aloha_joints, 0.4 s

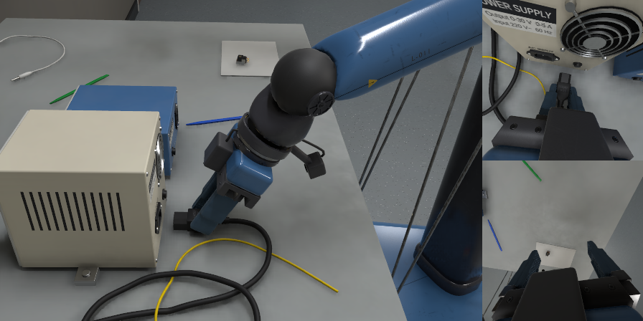R joints 26 18 96 0 -114 -26, 485 -414 212, 0 0 -100, 0 -100 0, 94. L joints -6 19 53 12 -44 -24, 627 124 20, 46 -20 -86, -40 -92 0, 25. Torso joints 830. Camera 793 568 449, -36 -73 -58, -91 42 3
[-0.105, 0.340, 0.920, 0.216, -0.763, -0.424, 0.26, 0.454, 0.311, 1.678, 0.000, -1.989, -0.454, 1.00, 0.830]

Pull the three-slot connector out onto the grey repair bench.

[-0.105, 0.339, 0.919, 0.215, -0.764, -0.422, 0.51, 0.454, 0.311, 1.678, 0.000, -1.989, -0.454, 1.00, 0.830]
